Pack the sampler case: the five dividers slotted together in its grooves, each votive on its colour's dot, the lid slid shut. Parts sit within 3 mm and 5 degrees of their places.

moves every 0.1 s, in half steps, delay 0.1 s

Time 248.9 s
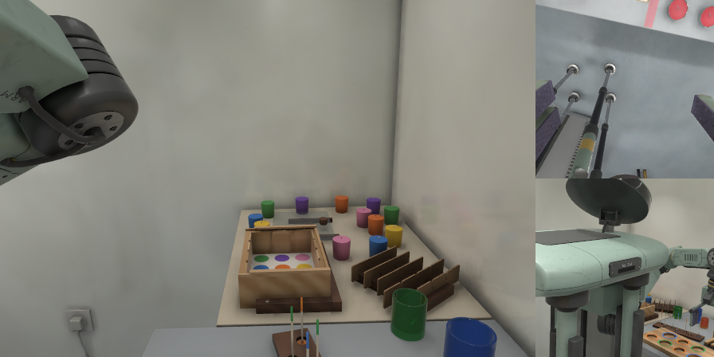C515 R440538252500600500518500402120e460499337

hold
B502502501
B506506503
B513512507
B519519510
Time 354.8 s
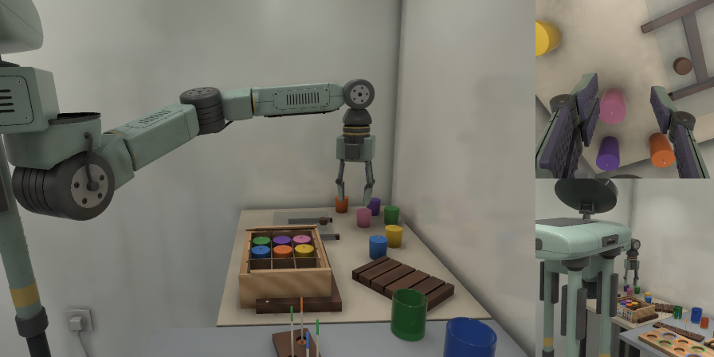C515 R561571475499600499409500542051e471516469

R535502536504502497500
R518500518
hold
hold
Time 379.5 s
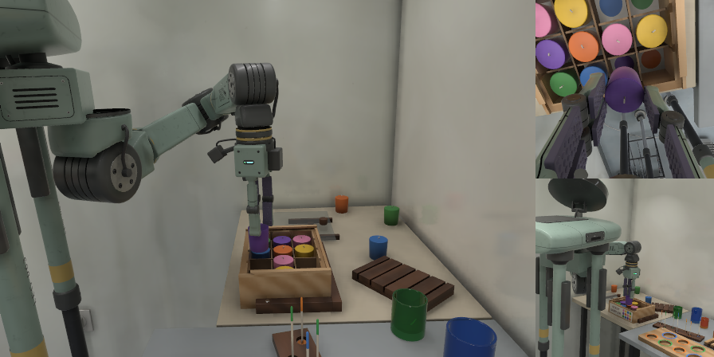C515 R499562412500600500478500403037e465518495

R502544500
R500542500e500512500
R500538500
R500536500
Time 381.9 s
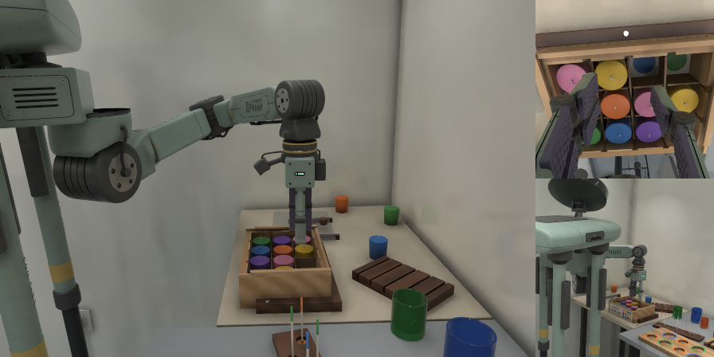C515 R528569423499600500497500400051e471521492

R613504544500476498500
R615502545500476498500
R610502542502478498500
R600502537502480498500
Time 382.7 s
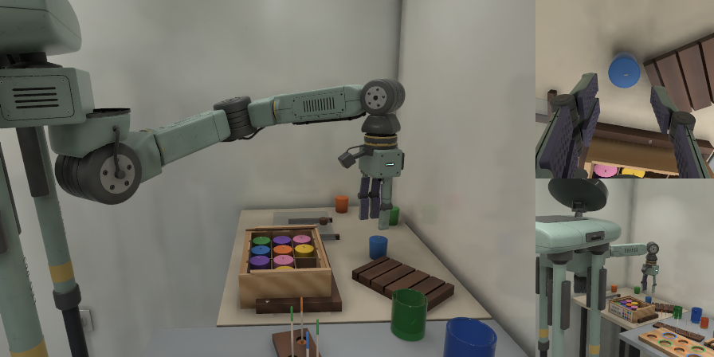C515 R562570435499600500521500402051e486521482

hold
R500500500500500498500
hold
R500510500
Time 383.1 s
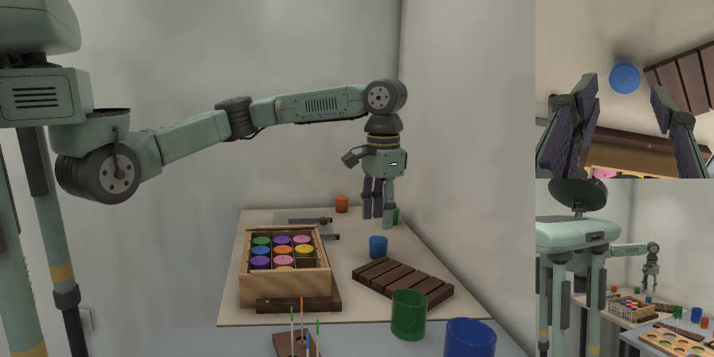C515 R562570435500600500521500402051e486521482

R500524500
R500534500
R500536500
R500534500
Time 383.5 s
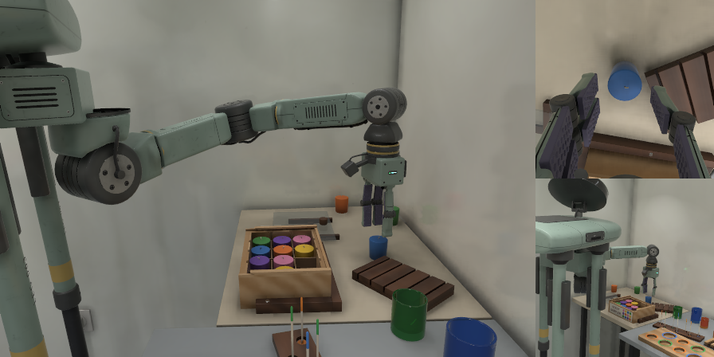C515 R562576435500600500521500402051e486524483

R500528500
R500518500500500500481
hold
hold
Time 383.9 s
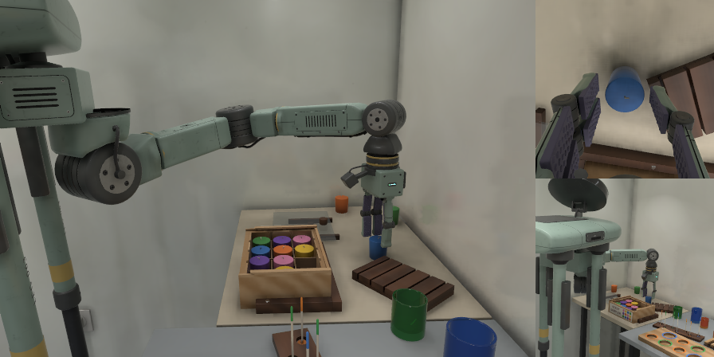C515 R562581435500600500521500402043e486526483

hold
R500500500
hold
R500500500500500500493
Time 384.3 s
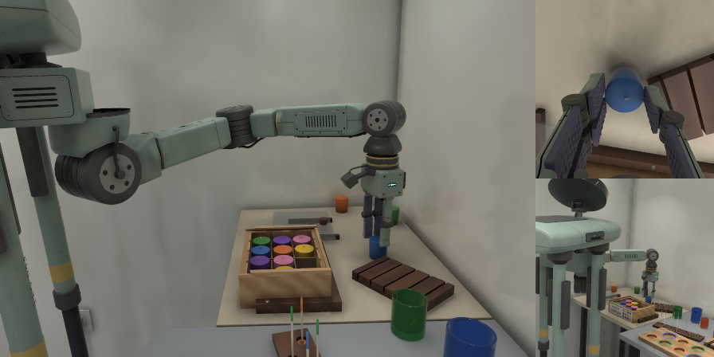C515 R562581435500600500521500402037e486526483

hold
R500500500500500500504
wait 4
R500470500
R500438500
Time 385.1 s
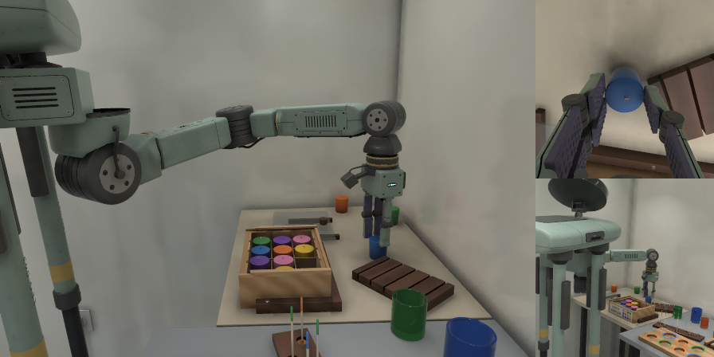C515 R562580435500600500521500402037e486525483

R498418498
R494418497
R480436488
R461462477
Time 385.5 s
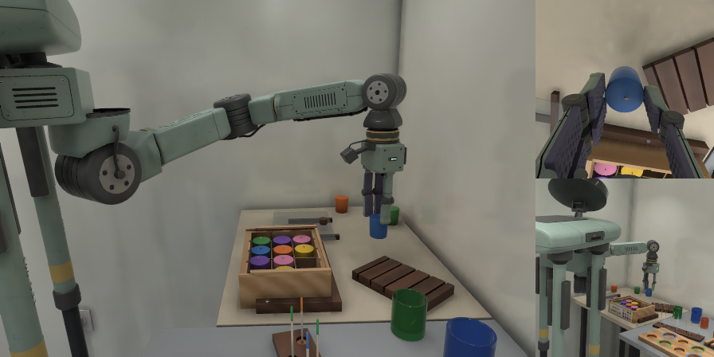C515 R561564435500600500521500402037e485517482

R430482459
R404492442
R388496434
R384498433
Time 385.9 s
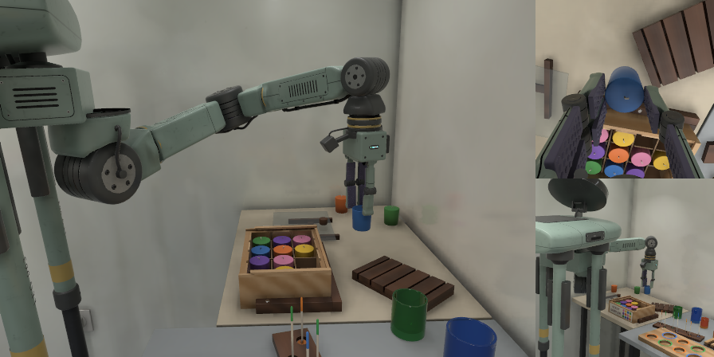C515 R542560424501600501521500402037e478514486

R395498439
R412500447
R436508462
R465514478
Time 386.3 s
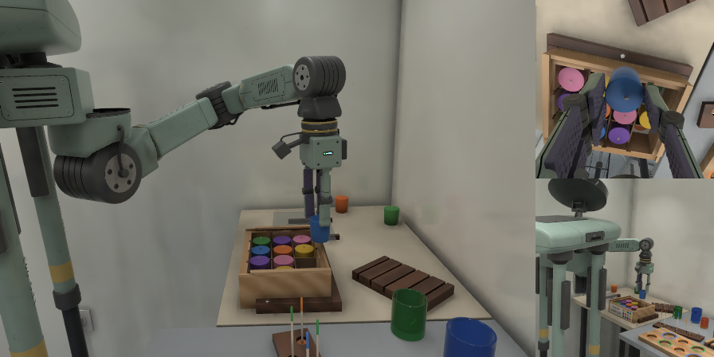C515 R523560413501600501521500402037e475512488

R485510492
hold
R500500500
hold
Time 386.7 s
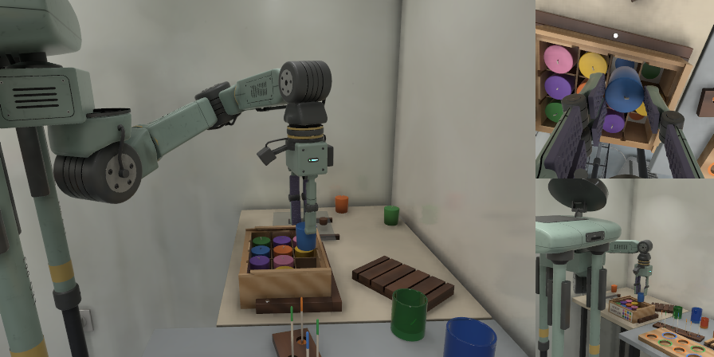C515 R521562412500600500521500402037e474513488

R502504500
R502518500
R500534500
R500542500
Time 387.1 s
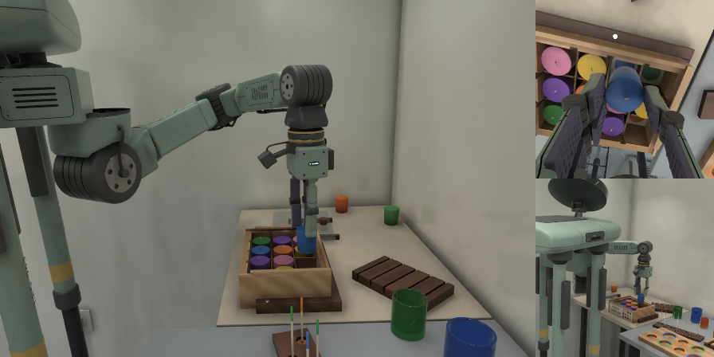C515 R521567412500600500521500402037e475515489

R500542500
R500540500
R500538500
R500530500
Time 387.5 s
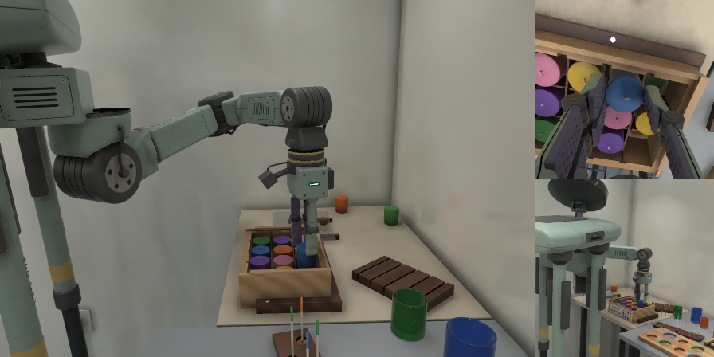C515 R521575412500600500521500402037e475519490

R500520500
R500512500
R500504500
hold
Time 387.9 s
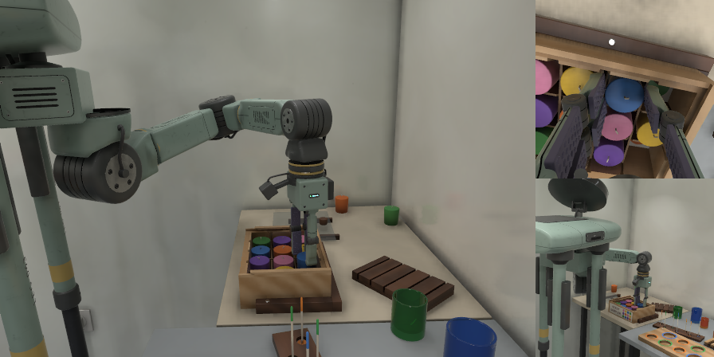C515 R521577412500600500521500402037e475520490

hold
R500500500500500500510
R500500500500500500507
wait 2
R500486500
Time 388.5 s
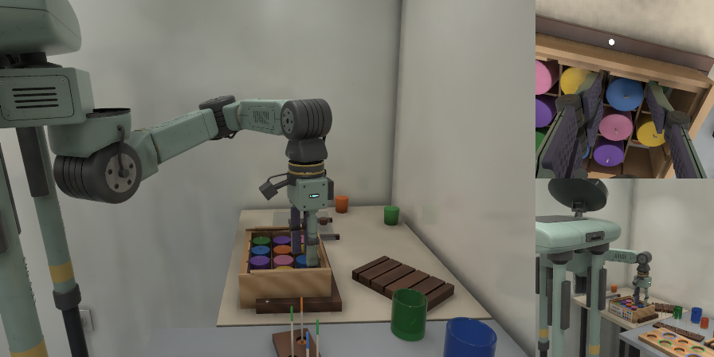C515 R521577412500600500521500402044e475520490

R502464502
R510456511500498500507
R520466526500494500500
R539482547500486500500
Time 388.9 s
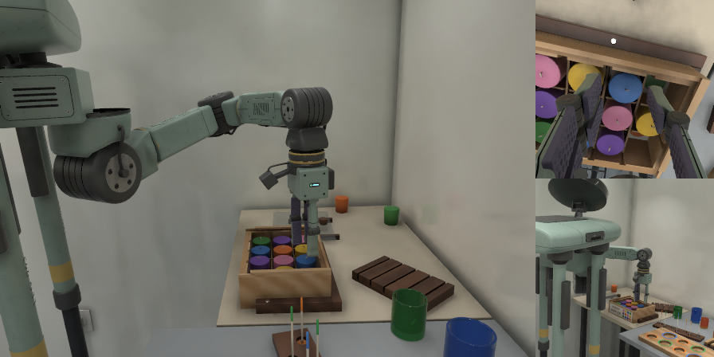C515 R522570413500600500522500402048e474517490

R560494573500480500500
R573500593500476500500
R576502605500472500500
R574502613500470498500
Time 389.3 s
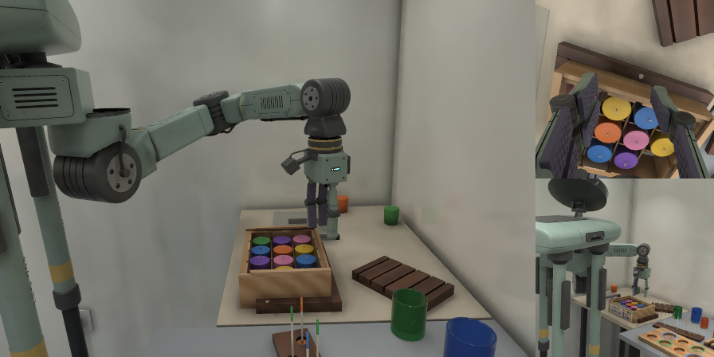C515 R537569432500600499539500408051e471519492

R564504617502472498500
R556504620502472500500
R551502624502470500500
R541502628502470498500
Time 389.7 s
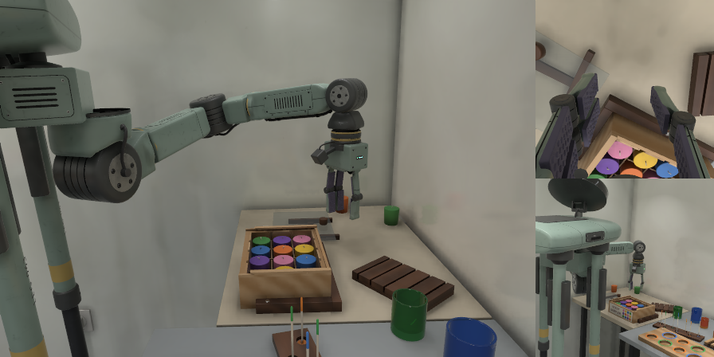C515 R549569454499600499555500416051e468520494

R534502631502470498500
R524504632502470498500
R516504633502470500500
R509504630502472500500
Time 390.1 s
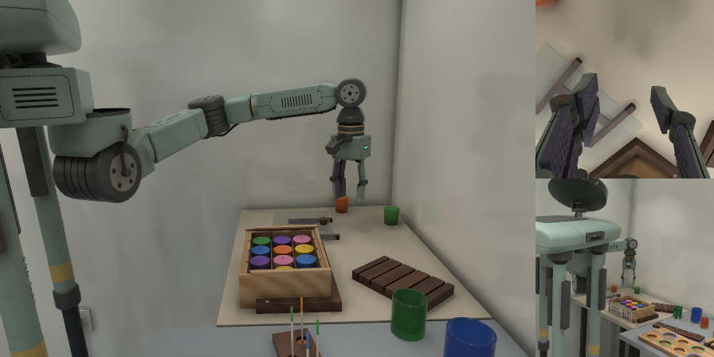C515 R556570481500600499572499430051e467521494

R504502621502476500500
R501502599502480500500
R499502571502484500500
R499502540
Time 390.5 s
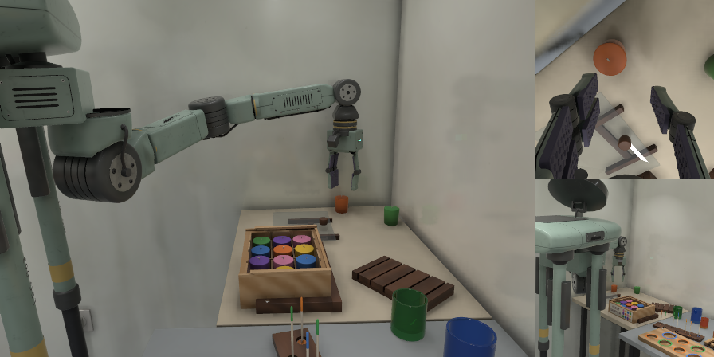C515 R557570506500600499583500444051e468521494

R500500518502496498500
hold
hold
hold
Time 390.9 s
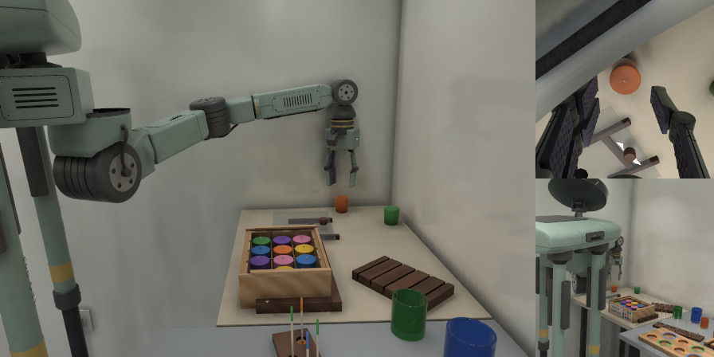C515 R557571508501600499584499446051e468521494

hold
R500516498
R500532498
R502538500
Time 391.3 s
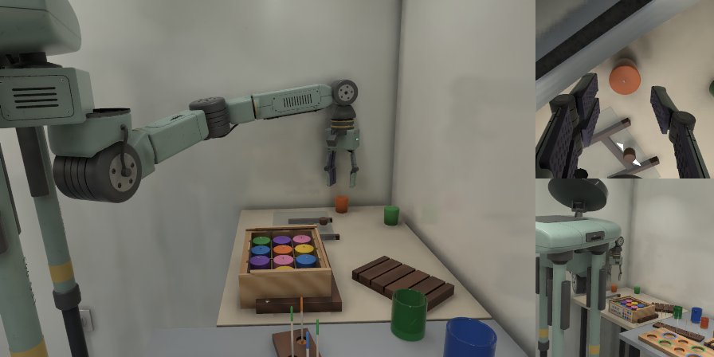C515 R557574508501600500584499446051e467523495

R502534500
R500530498
R498524500500502500481
R500514500
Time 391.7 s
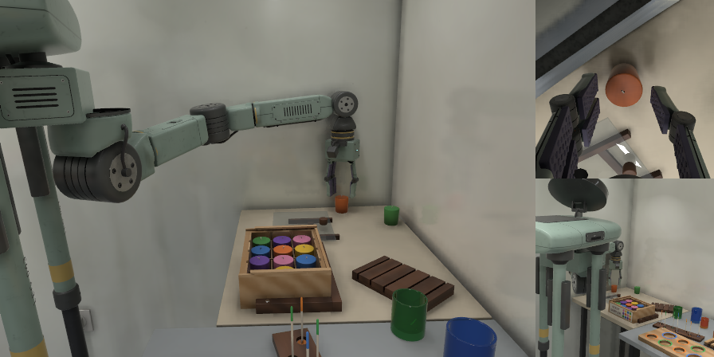C515 R557580508500600500584499446051e467526495

R500504500500500500500
hold
hold
hold
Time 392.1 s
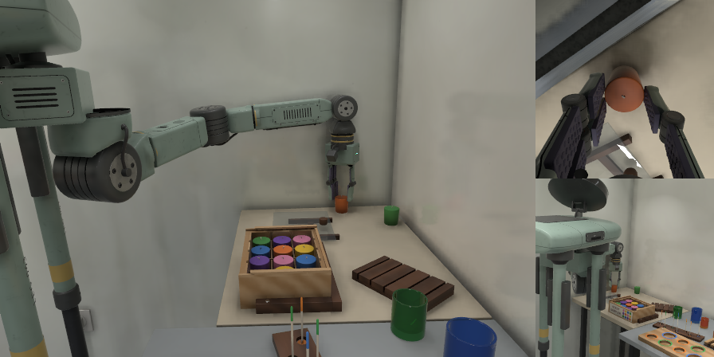C515 R557581508500600500584499445037e467526495

R500500500500500500493
R502500500500500500504
hold
hold
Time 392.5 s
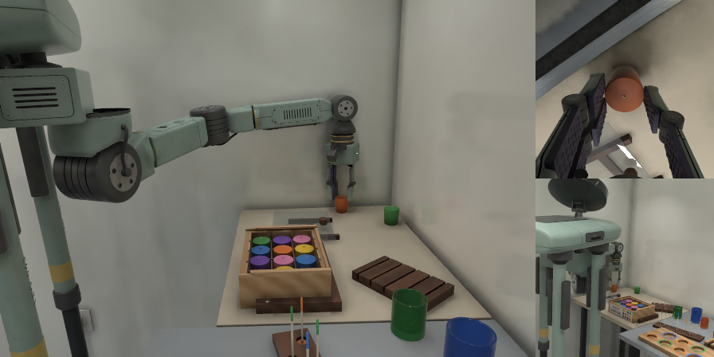C515 R557581508500600500584499445037e467526495

hold
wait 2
R498470500
R498440500
R500418498
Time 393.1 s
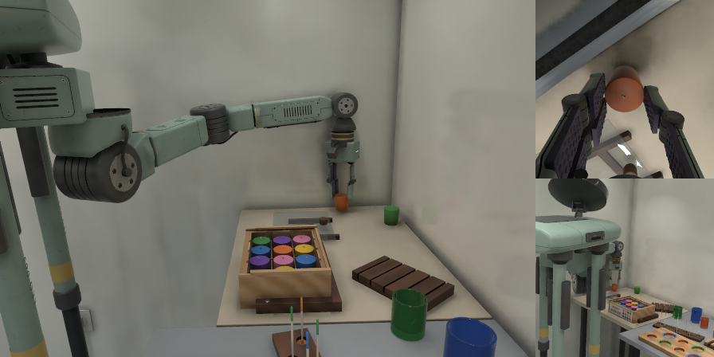C515 R557575508501600500584499445037e467523495

R499420494
R499438480
R498460458500498500500
R498484424500496502500
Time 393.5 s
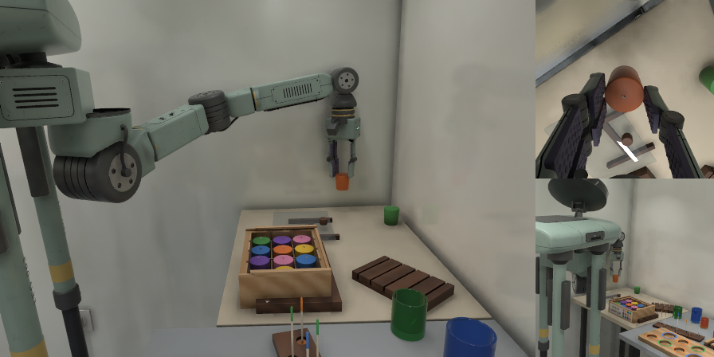C515 R556561501501600500584499446037e468516493

R498494393500494502500
R496498375500494500500
R491498372498494500500
R481500369498494500500
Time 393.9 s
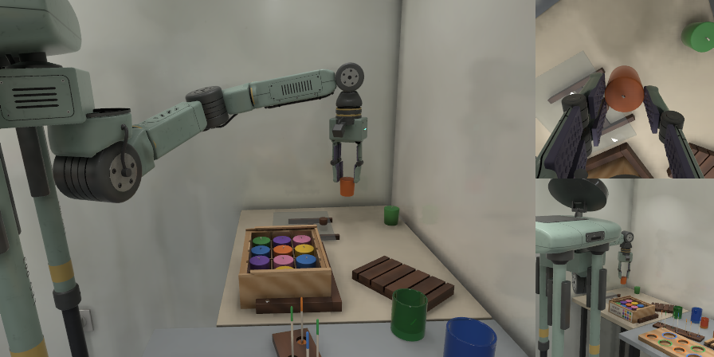C515 R554561475500600501587500450037e467514493

R473500372498494500500
R465498372498494500500
R457498375498494500500
R448498380498492500500
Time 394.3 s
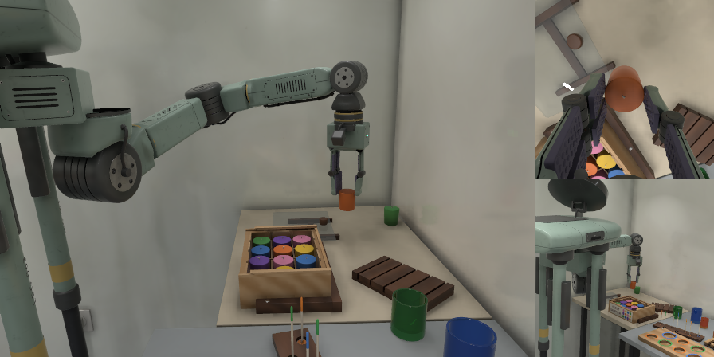C515 R546561449501600501589500454037e467512492

R438498383498492500500
R428498386498494502500
R421498393498494502500
R414500400498494500500
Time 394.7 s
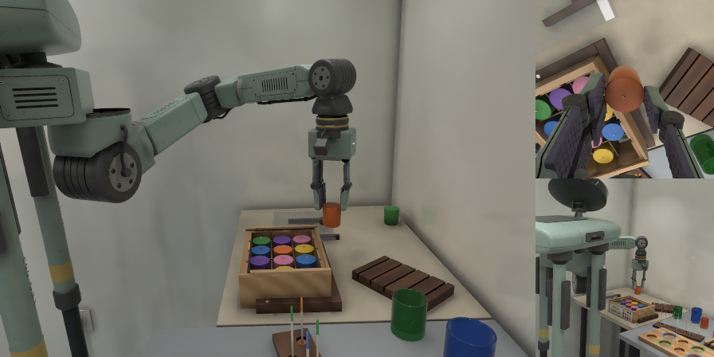C515 R530560426501600501591500459037e467508491

R409500407496494501500
R402498412496494503500
R398498417498494502500
R406498428498494502500e515496490
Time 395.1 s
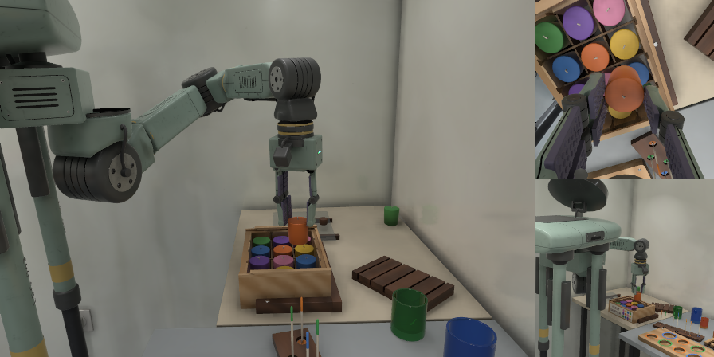C515 R512560411501600501593499462037e467503489

R417500440498494502500e525514493
R446508461e524516495
R469514476
R486510488
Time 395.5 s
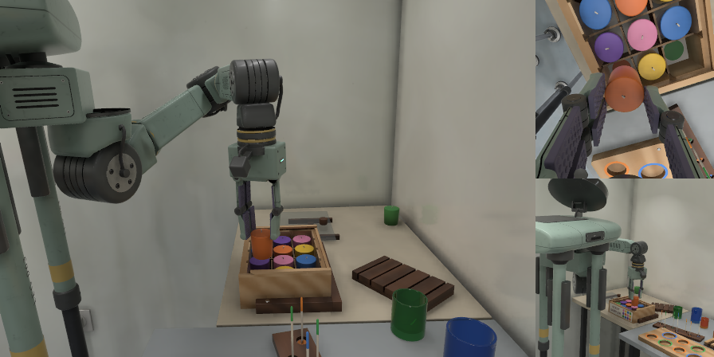C515 R499561402500600500594500465037e471504487

hold
hold
hold
R500520500
R500542500
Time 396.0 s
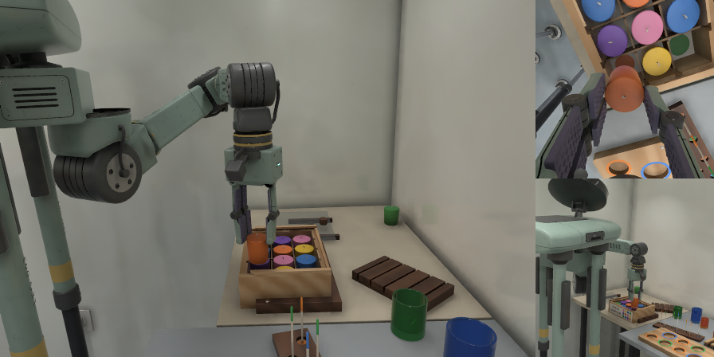C515 R498562401500600500594500465037e472505487

R500550500
R502546500500498498500
R500536500
R500526498
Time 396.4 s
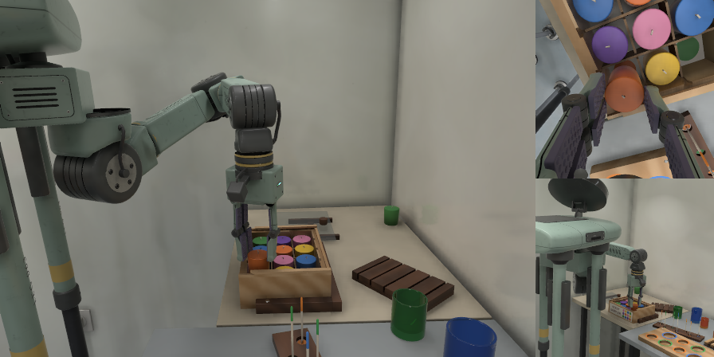C515 R499573401500600500594500465037e473509488

R498514500
R498506500
hold
hold
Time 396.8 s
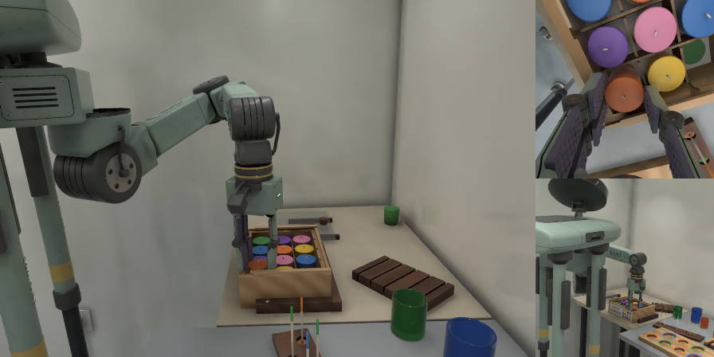C515 R498575401500600500594499465037e473509488

R500502500500502500510
R500502500500502500507
R500502500500500500500
hold
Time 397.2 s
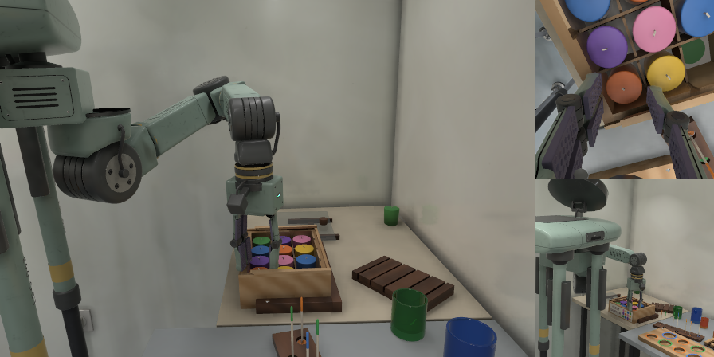C515 R498575401500600500594500465044e474509488

R500490502
R503472504
R516466514500498500500
R532474528500496500500
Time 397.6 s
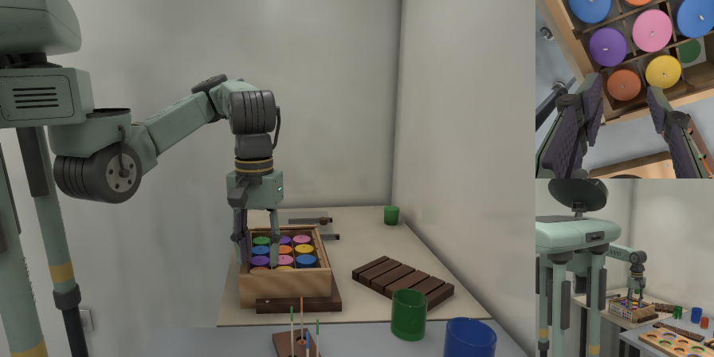C515 R500570402501600500594499465044e472508488

R553488547500494500500
R574498569500492500500
R587502581500490500500
R592502587500488500500
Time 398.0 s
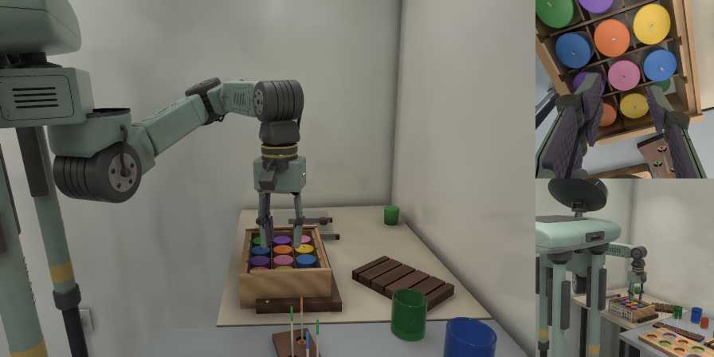C515 R514569415500600499596500471044e467512492

R594502588502488500500
R594502588502490498500
R595502590502490498500
R592502589502488498500
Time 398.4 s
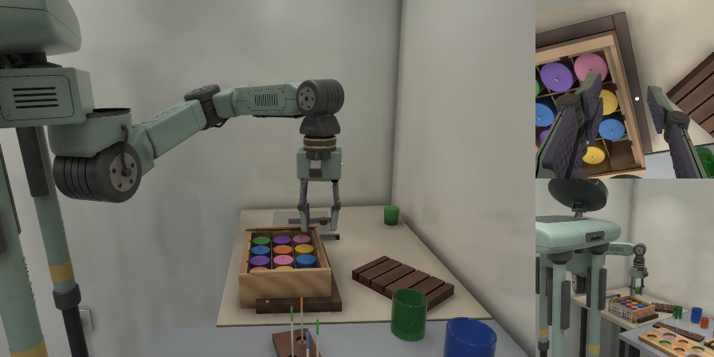C515 R534569433500600499598500478044e467515493

R594502588502488498500
R592502589502490498500
R593502591502490498500
R593502593502488500500
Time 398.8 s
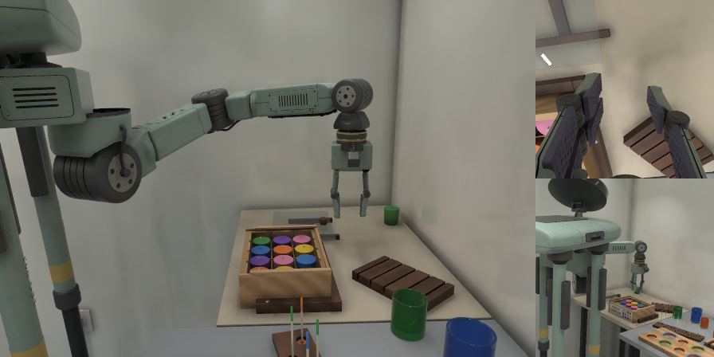C515 R554570452500600499599500486044e472517491

R592500589502488498500
R590500589502490498500
R588502587502490498500
R583502582502490498500
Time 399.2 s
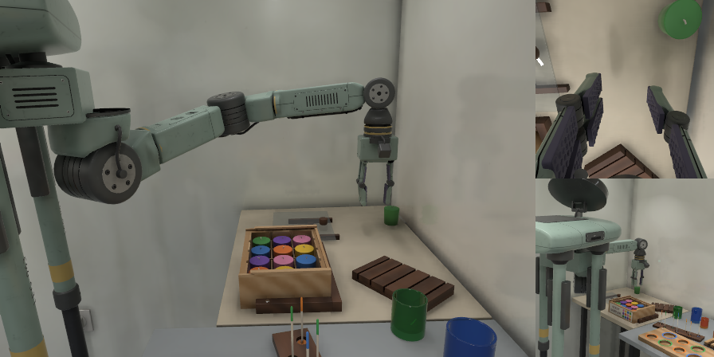C515 R573570471499600499600501494044e484519483

R567502566502492498500
R549500548504494497500
R530500526
R513498510
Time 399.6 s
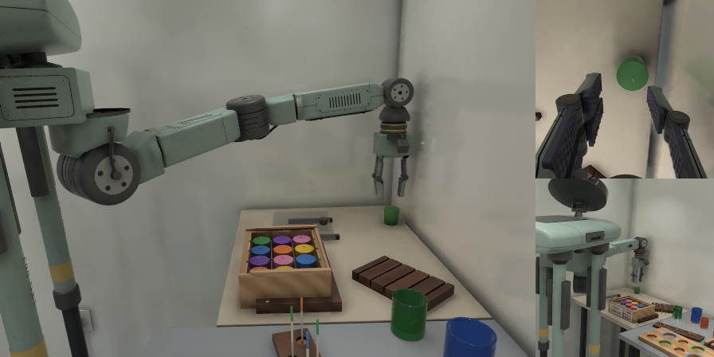C515 R584571482499600499600501499044e495520474

R504498501
hold
hold
hold
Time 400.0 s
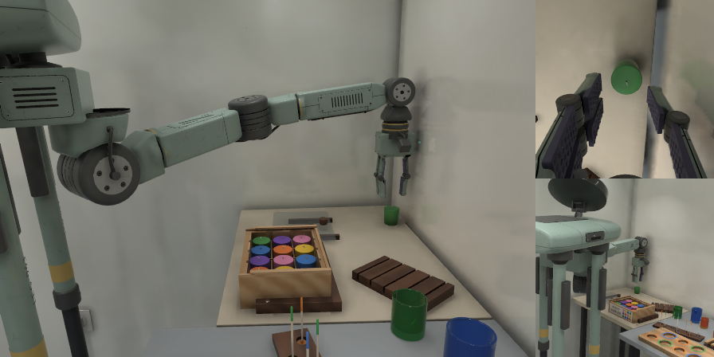C515 R584570482500600500600500499044e495520474

R502516500
R504530499
R504538499
R502536500
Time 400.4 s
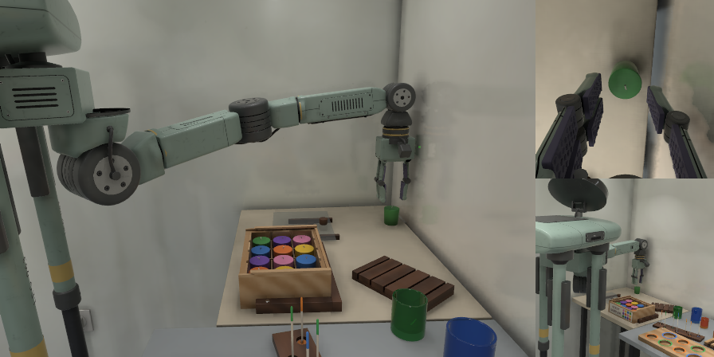C515 R585575482500600500600500499044e495523474

R500530500
R500524500500500500488
R500514500
hold
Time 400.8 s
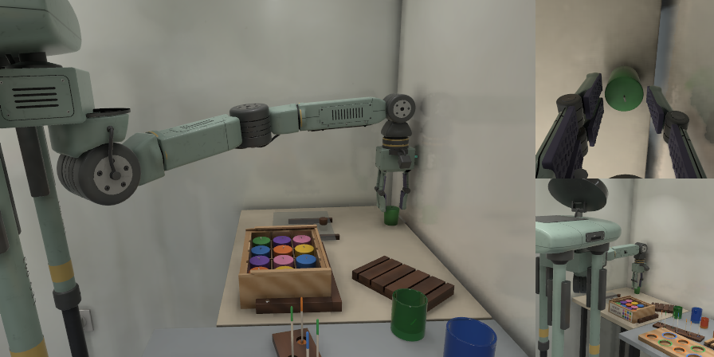C515 R585581482500600500600500499038e495525475

hold
hold
R500500500500500500493
R500500500500500500504
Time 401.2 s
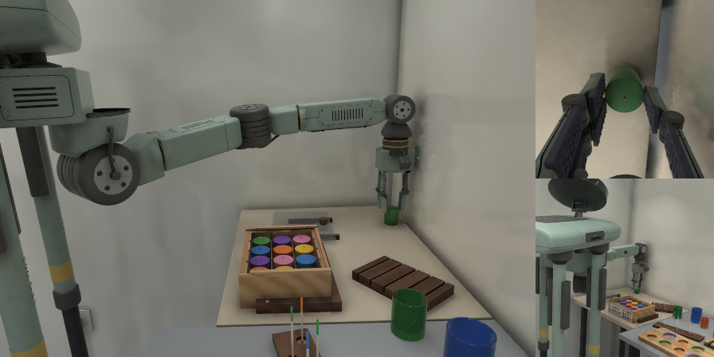C515 R585581482500600500600500499037e495525475

hold
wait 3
R500470500
R500440500
R498416498
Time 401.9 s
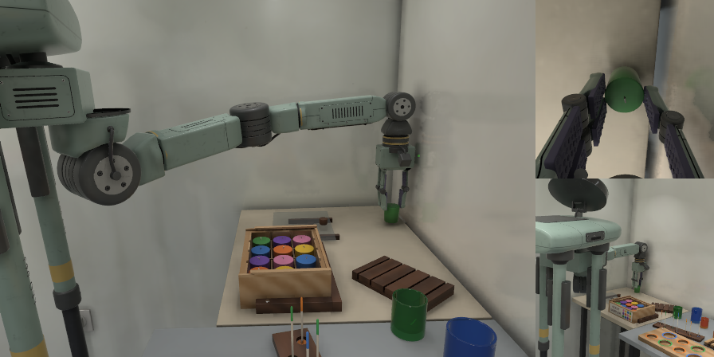C515 R585575482500600500600500499037e495522474

R495418495
R487438481
R475462463
R451482438
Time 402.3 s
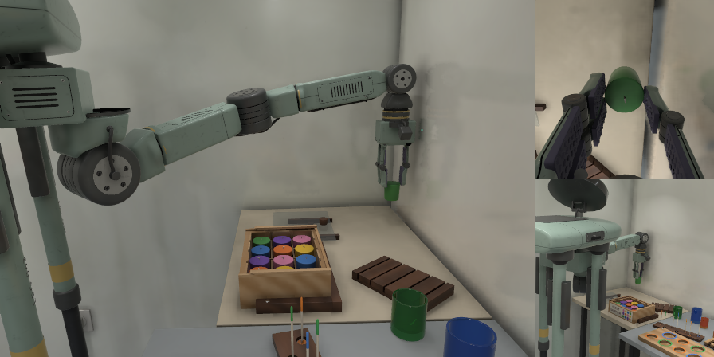C515 R581561477500600501600500499037e492515474

R432494414498502500500
R422498399
R419500394
R417500390
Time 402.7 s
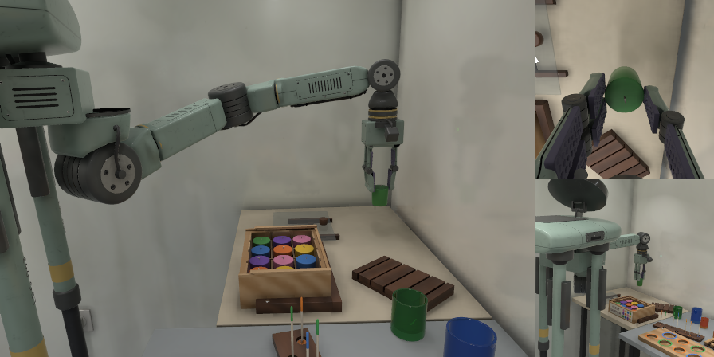C515 R564560456501600501600499498037e480512485

R417500394498502502500
R417498392
R419498392498502502500
R419498390
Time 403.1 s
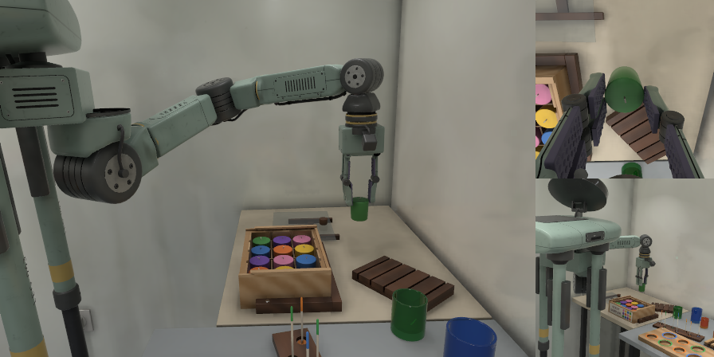C515 R549560436501600501600499497037e474509487

R419500390498502502500
R419498390
R419498392
R426498401498502500500
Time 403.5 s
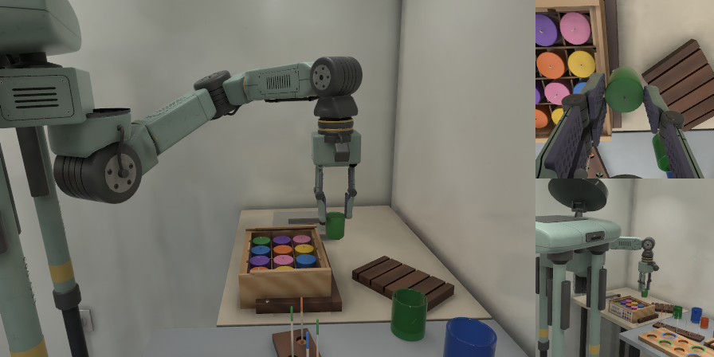C515 R529560411501600501600499496037e476505485

R439500417
R458506443
R477514467
R492512485
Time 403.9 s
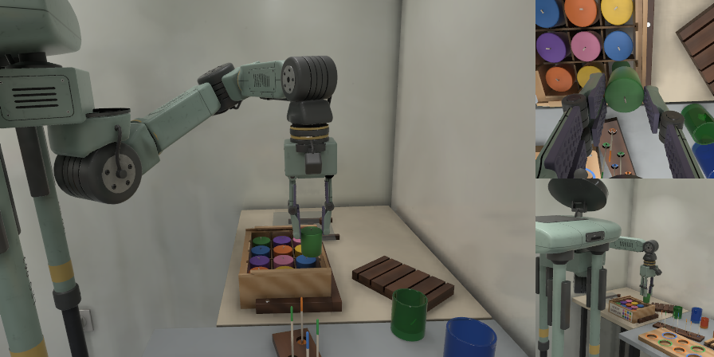C515 R521561401501600500600499495037e479503481

R497504494
hold
hold
R500520502
R500540502
